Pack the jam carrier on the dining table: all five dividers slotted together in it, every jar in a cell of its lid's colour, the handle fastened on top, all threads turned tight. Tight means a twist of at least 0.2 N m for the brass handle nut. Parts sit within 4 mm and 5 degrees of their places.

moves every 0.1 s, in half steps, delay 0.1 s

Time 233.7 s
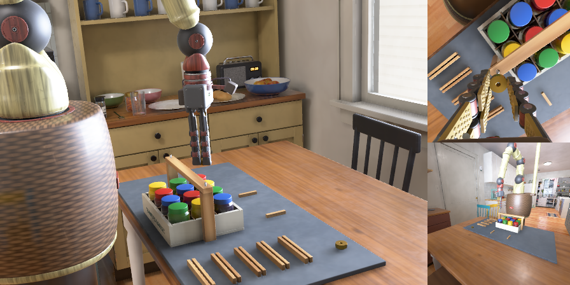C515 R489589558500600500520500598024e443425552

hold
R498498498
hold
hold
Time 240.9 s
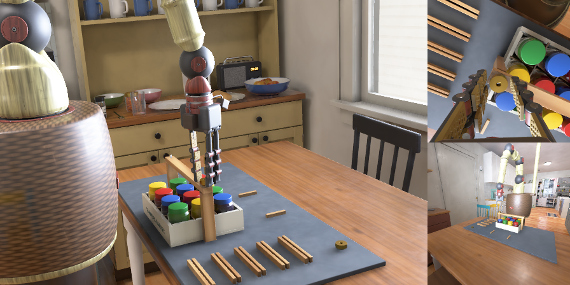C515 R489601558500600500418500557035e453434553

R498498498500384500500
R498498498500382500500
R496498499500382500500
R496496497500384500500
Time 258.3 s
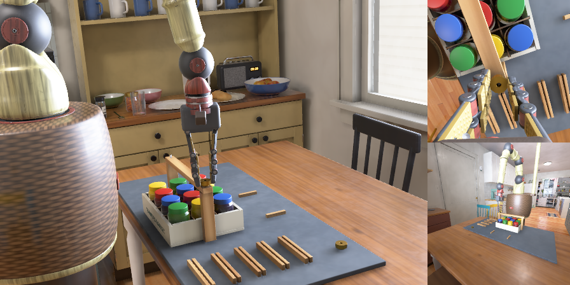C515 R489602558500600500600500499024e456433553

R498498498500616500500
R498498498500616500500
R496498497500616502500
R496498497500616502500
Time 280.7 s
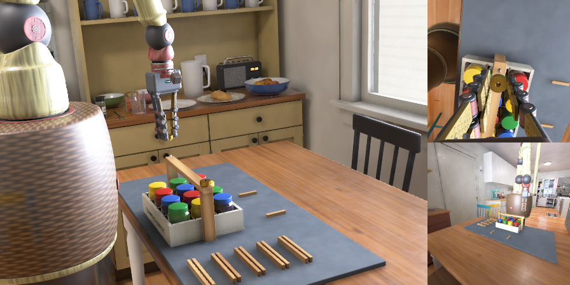C515 R462589623500600500582500557024e431425589

hold
hold
hold
R499496496
hold
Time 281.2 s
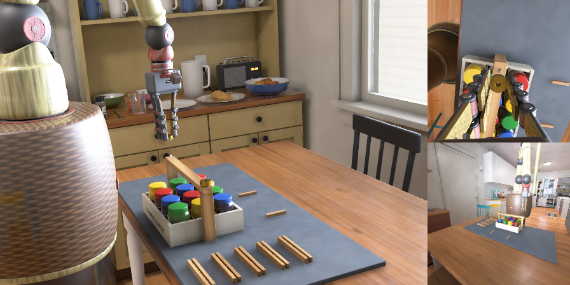C515 R462589623500600500582500557024e431425589

hold
hold
R498514498
R500530500
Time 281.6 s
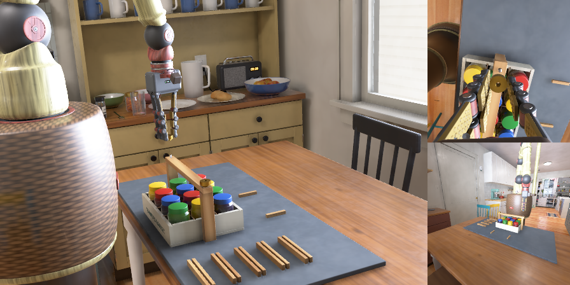C515 R462589623500600500582500557024e431425589

R500542500
R502538502
R500530500
R498518500
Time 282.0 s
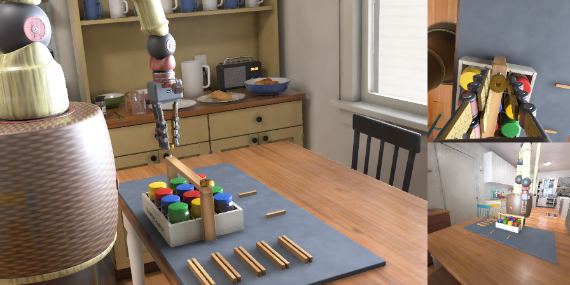C515 R462597624500600499582500557024e435430593

hold
hold
R498496498
hold
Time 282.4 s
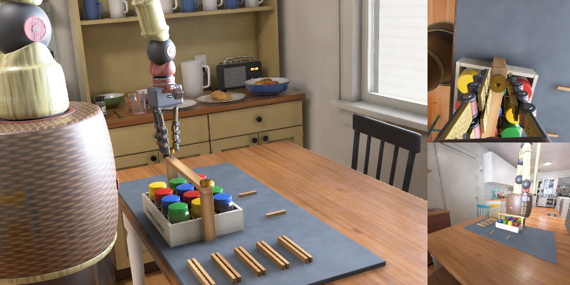C515 R462599624500600500582500557024e436432595

R500498498
R500500498
R500502498
R498504498
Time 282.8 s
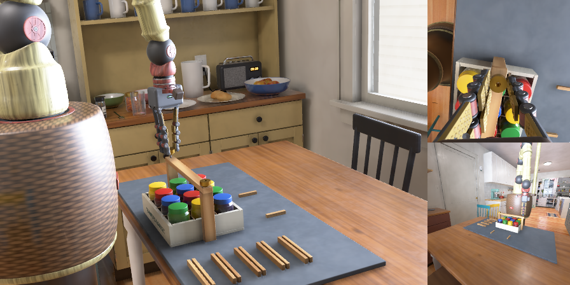C515 R462600624500600500582500557024e436433595

R498504498
R498504498
R498502498
R498502498
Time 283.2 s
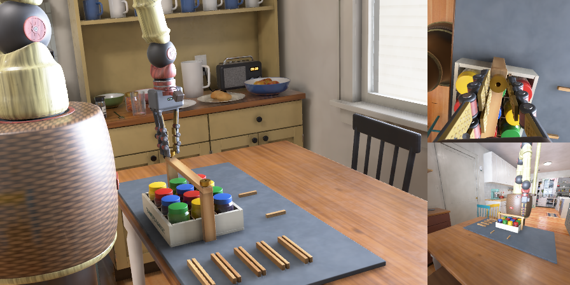C515 R462601624500600500582500557024e437434596

R498496498
hold
hold
hold
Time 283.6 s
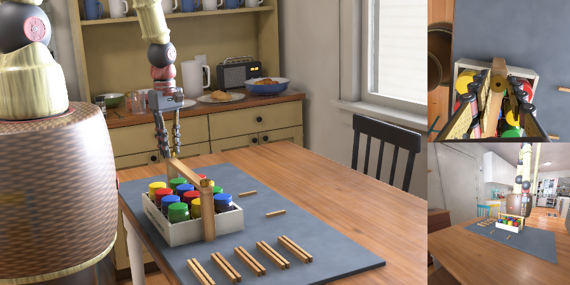C515 R462602624500600500582500557024e437434596

hold
hold
R498496498500542498500
R498496498500584498500
R498496498500606498500
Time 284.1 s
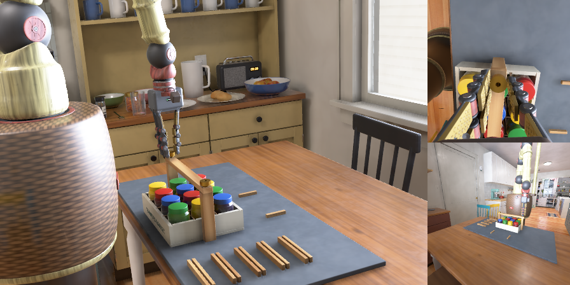C515 R462602624501600499592500540024e437434596

R498496498500608498500
R498496500500608498500
R498496500500606498500
R498496500502606498500
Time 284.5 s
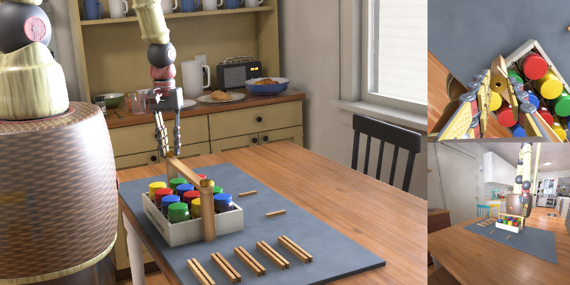C515 R462602624501600499594499465024e437434596

R498496500502608498500
R500496500500608498500
R500496500500608500500
R500496500500608500500
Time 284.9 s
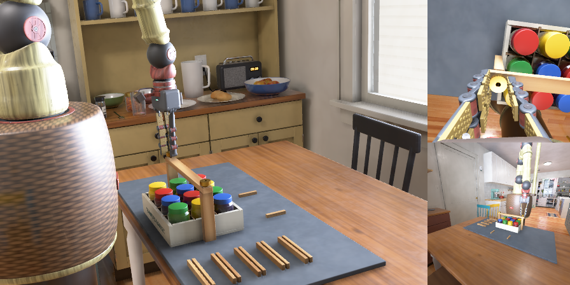C515 R462602624500600499544499410024e436435595

R500496500500608498500
R500496500500608498500
R500496500500608498500
R500496500500608498500
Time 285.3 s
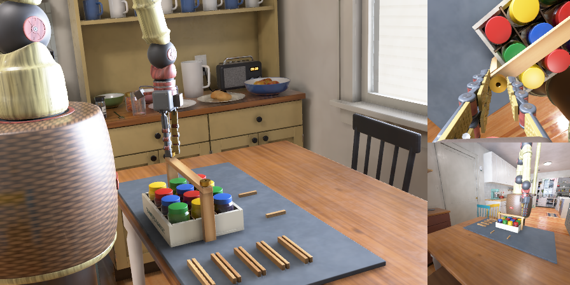C515 R462602624499600499469499405024e437435595

R500496500500608498500
R500498500500608498500
R500498500500608498500
R500498500500606498500
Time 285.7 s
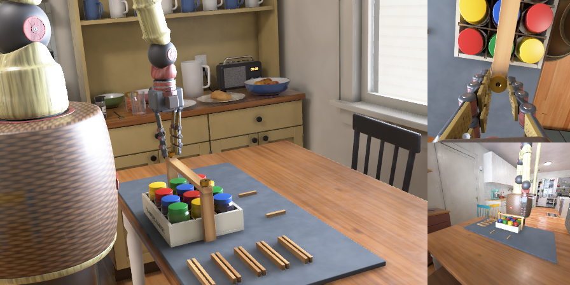C515 R462602624499600499411499454024e437435595

R500498500500606498511
R500498498500608498500
R500498498500602498500
R500498498500566498500
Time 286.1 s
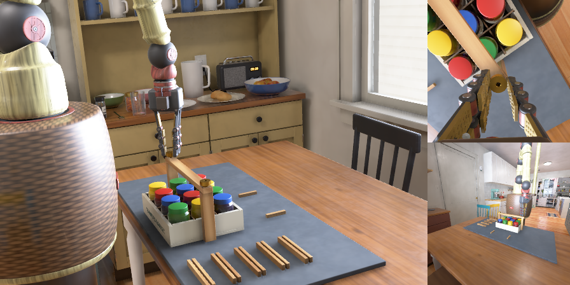C515 R462602624499600500404499528024e437435595

hold
R498496498
hold
hold
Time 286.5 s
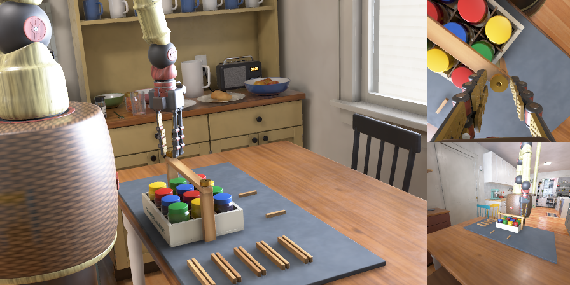C515 R463602624500600500411500546035e437435595

hold
hold
R498498498500454500500
R498498498500408500500
R498496498500386500500
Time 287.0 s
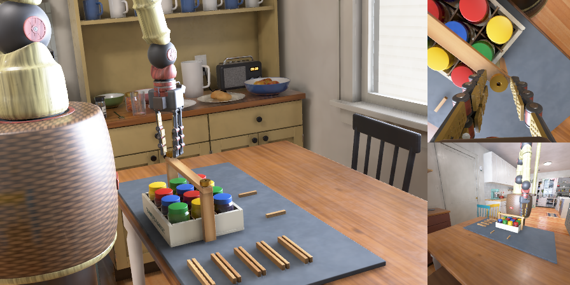C515 R462602624500600500407500536035e437435595

R498496498500386500500
R498496498500384502500
R499498496500384502500
R498496498502384502500
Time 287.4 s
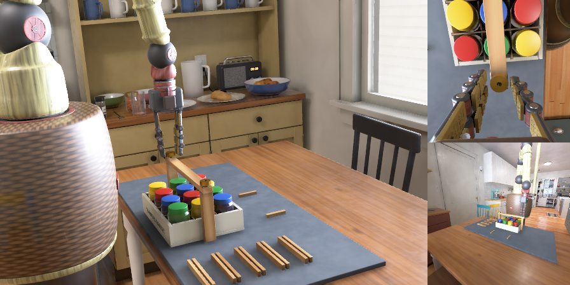C515 R462602624500600499410499456035e437435595

R498496498502384500500
R498496498500384500500
R499498496500384500500
R498498498500384500500
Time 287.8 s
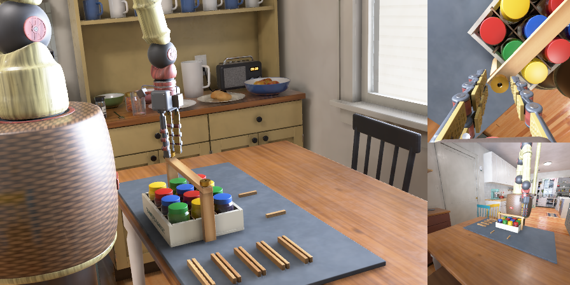C515 R462602624500600499471499404035e436435595

R498498498500384500500
R498496498500384500500
R498496498500384502500
R498496498500384502500
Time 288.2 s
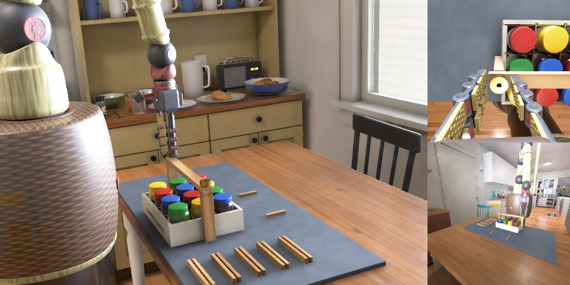C515 R462602624501600499551499414035e436435596

R498498498500384500500
R498496498502384500500
R498496498502384500500
R500496498500384500500
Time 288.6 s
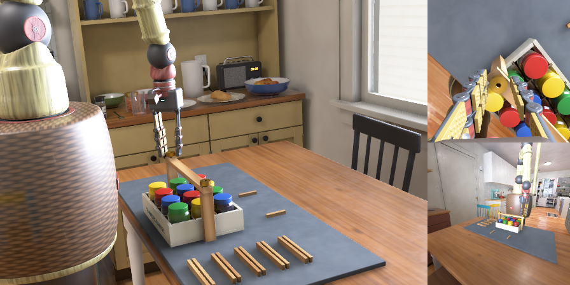C515 R462602624500600499598499480035e437434596

R498498498500384500500
R498496498500384500500
R498496498500384500500
R498496498500384500500
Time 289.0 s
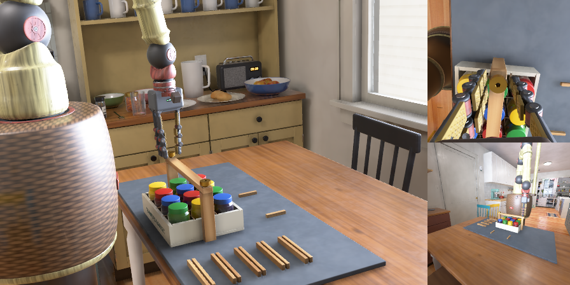C515 R462602624501600500581500559035e437434596

R498498498500384500500
R498496498500384500500
R498496498500384500477
R498496498502384502500
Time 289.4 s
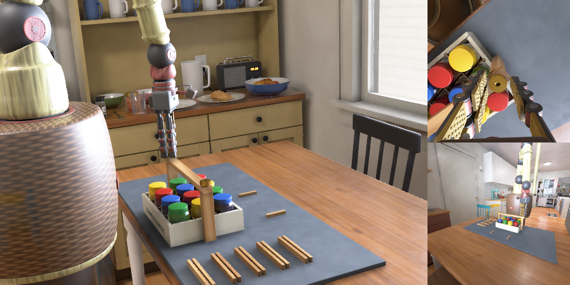C515 R463602624501600500511500599035e437434596

R498498498500392502500
R498498498500430500500
hold
hold
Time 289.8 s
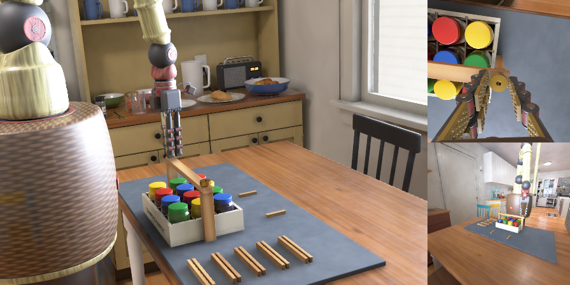C515 R463602624500600500444500583026e438434596

hold
hold
hold
R496496497500546500500
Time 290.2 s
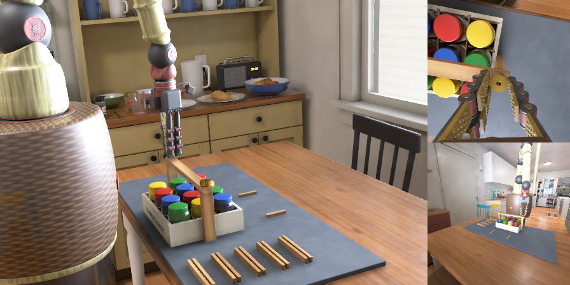C515 R463602624500600500443500582025e438434596

R496496497500592500500
R496496497500614500500
R496496497500616500500
R496496499500618500500
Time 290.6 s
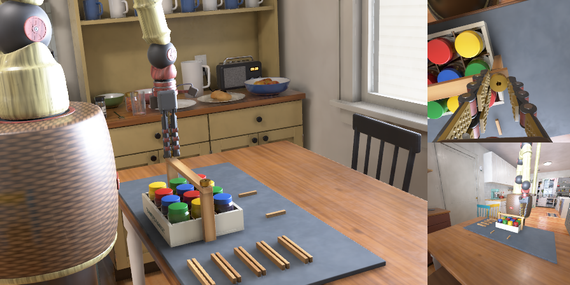C515 R463602624500600500490500600025e438434596

R496496499500618498500
R498496500500618498500
R498496500500618500500
R500496500502618500500
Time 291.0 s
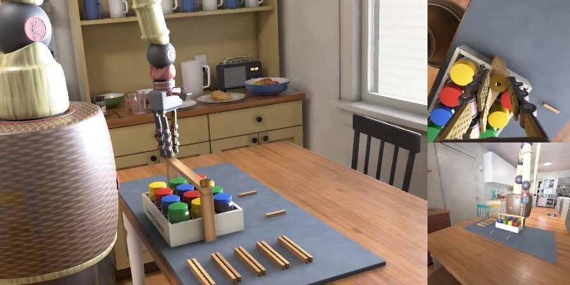C515 R462602624501600499567500575025e437434596

R500496498502616498500
R500496500500616498500
R500496500500616498500
R500496500500616498500
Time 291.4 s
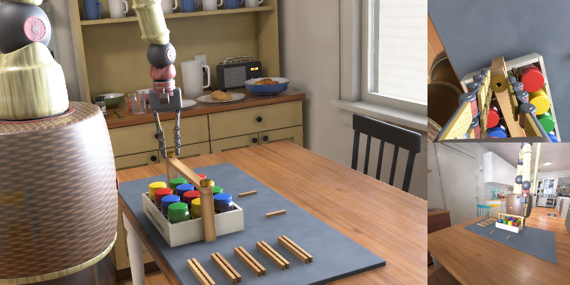C515 R462602624500600499600500501024e437434596

R500496498500616498500
R500496498500616498500
R500496498500616498500
R500496498500616498500
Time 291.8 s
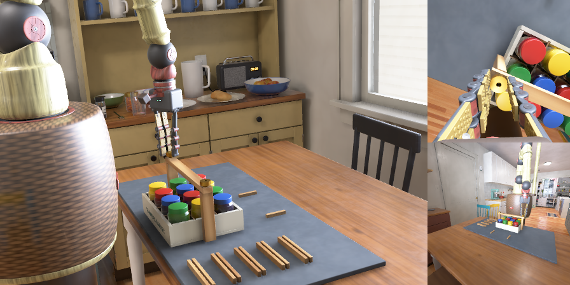C515 R462602624500600499568499427024e437435596

R500496498498616498500
R500496498498616498500
R500496498498616498500
R500496498500616498500
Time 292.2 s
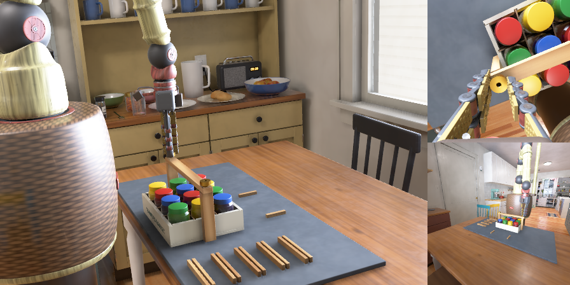C515 R462602624499600499492499400024e437435595

R500496498500616498500
R500496498500616498500
R500496498500616498500
R500496498498616498500
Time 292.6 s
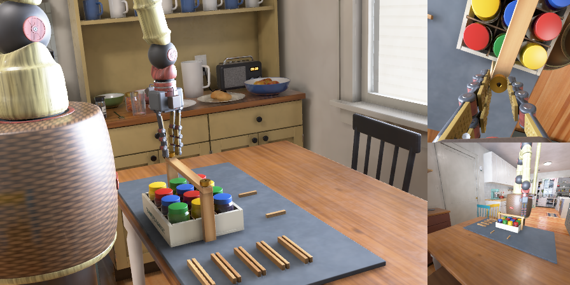C515 R462602624499600500421499439024e437435595

R500496498498616498511
R500496498500616498500
R500496498500608498500
R500496500500570498500
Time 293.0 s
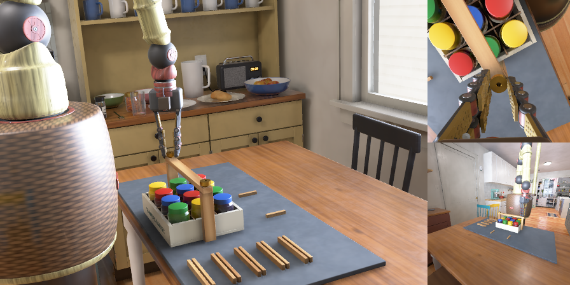C515 R462602624499600500402499517024e437435595

R498496500500528498500
R496498497
hold
hold
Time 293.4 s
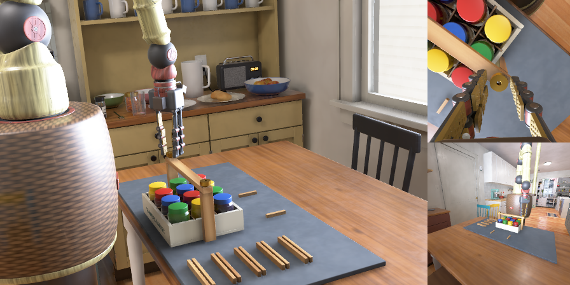C515 R463602624500600500412500547035e437435595

hold
R498498498500454500500
R498498498500408500500
R498496498500384502500
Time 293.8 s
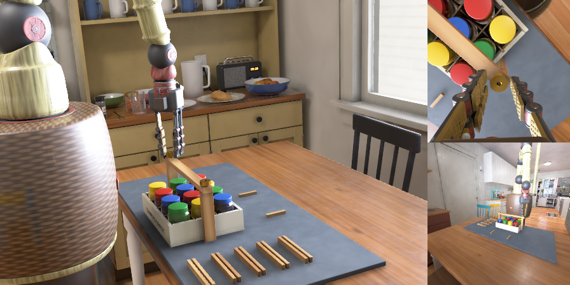C515 R463602624500600500404500528035e437435595

R498496498500384502500
R498496498500384500500
R497498495500384500500
R498496498500384500500
